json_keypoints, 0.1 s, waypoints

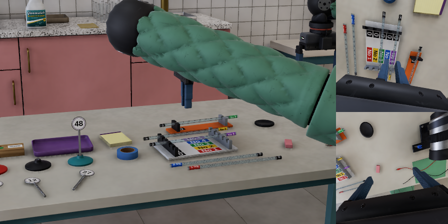R 802 24 211, 0 0 -100, 0 -100 0, 110. L 846 421 128, 0 0 -100, 100 7 0, 18. Camera -703 850 574, 93 -22 -28, -23 -97 0
{"right": {"points": [801.9, 24.6, 330.8, 801.7, 89.3, 210.6, 801.7, -40.7, 210.9]}, "left": {"points": [846.2, 420.4, 248.0, 864.9, 421.9, 128.0, 826.9, 419.4, 128.1]}}

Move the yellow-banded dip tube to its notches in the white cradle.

{"right": {"points": [802.0, 24.6, 330.9, 801.9, 89.4, 210.8, 801.9, -40.6, 211.0]}, "left": {"points": [854.6, 415.7, 201.3, 873.0, 418.4, 81.2, 835.2, 413.3, 81.3]}}
